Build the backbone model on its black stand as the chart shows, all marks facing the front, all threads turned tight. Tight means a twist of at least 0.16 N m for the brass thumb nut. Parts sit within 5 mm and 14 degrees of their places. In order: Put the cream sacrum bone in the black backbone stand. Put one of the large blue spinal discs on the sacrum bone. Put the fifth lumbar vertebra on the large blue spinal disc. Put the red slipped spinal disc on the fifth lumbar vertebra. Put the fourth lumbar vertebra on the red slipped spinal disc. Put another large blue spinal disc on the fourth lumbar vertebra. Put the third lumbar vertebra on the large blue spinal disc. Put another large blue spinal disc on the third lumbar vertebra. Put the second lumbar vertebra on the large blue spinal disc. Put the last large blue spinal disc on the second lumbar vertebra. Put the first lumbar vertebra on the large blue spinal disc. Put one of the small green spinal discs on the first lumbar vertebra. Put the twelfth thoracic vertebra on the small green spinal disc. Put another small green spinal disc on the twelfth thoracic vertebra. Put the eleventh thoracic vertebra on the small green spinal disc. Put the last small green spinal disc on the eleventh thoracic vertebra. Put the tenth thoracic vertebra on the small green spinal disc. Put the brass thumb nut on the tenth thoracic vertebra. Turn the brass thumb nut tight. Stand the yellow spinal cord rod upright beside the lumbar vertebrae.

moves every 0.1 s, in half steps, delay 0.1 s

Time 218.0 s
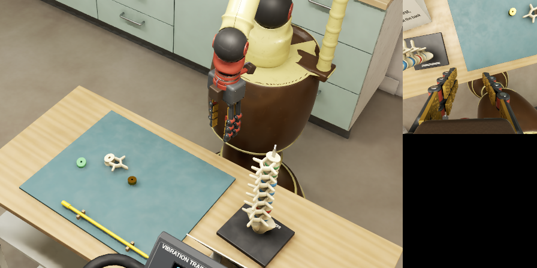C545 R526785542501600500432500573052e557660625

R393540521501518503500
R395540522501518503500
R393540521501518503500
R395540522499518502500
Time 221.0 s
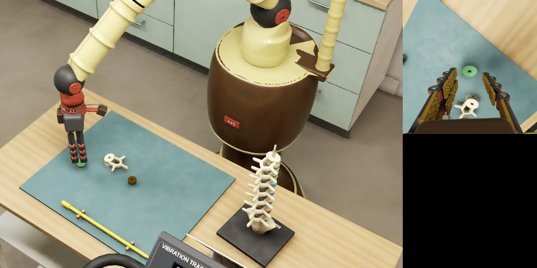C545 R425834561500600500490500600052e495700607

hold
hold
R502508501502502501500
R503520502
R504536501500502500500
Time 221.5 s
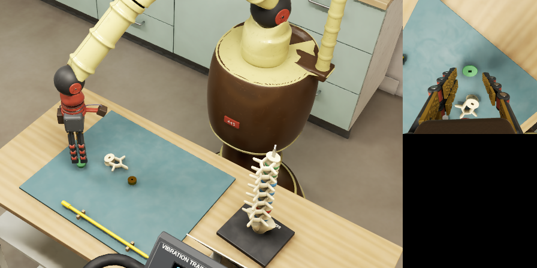C545 R425835561500600500491500600052e495701606

R503542499
R503538502500502500500
R503524502
hold
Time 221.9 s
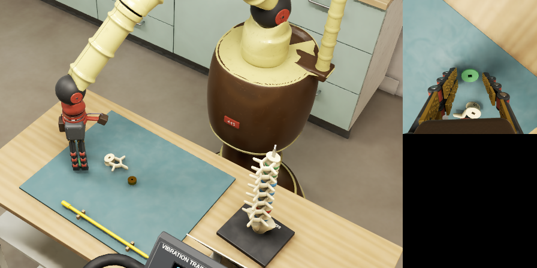C545 R425843561500600500492500600052e492706605

R504500501
hold
R502498501500500500481
R502496501
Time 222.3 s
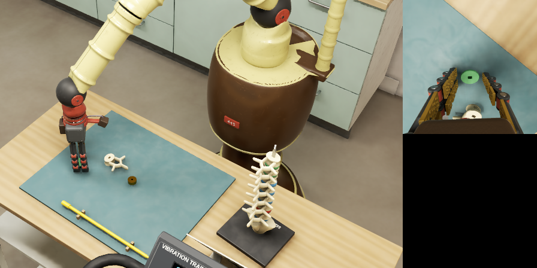C545 R425845561500600500492500600052e492707604

R502496501
hold
hold
hold
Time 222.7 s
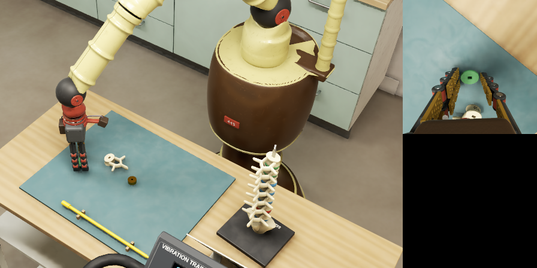C545 R425845561500600500492500600039e492707604

R503494499
R503486499
R502474501
R502454501
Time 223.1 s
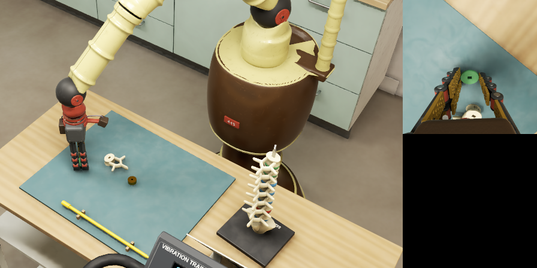C545 R425844561500600500492500600037e492706604

R503442502
R503444499
R502462501500500500500
R500480500
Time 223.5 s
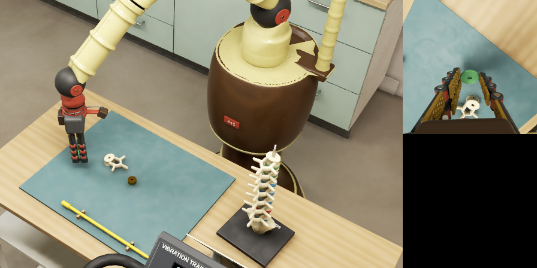C545 R425835561500600500492500600037e495701606

R502492501
hold
hold
hold
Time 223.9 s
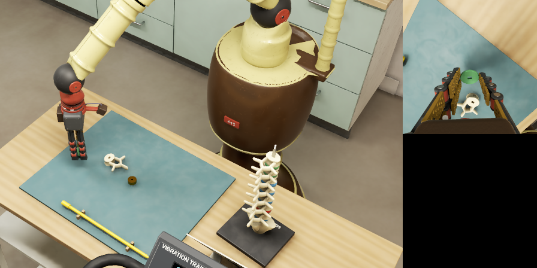C545 R425833561500600500492500600037e495700607

R512488496500498500500
R525478490500496500500
R548458481500492500500
R567444474500488500500
R578430467500486500500
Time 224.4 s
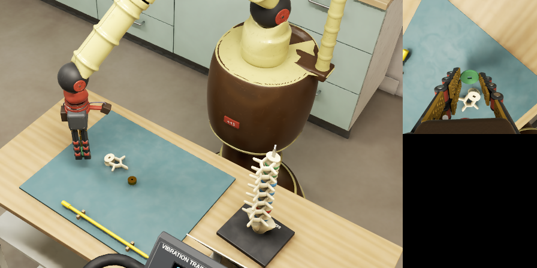C545 R430829559500600500489500599037e499696607

R584428466500486500500
R587426466501486498500
R588428464501484498500
R586428463501484498500
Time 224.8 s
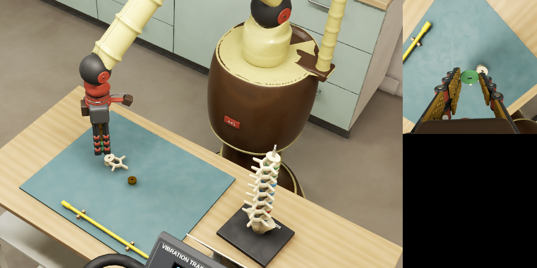C545 R446816552499600500480500598037e512684607

R586428463499484497500
R587426466499484497500
R587426466499484497500
R585426465501484498500
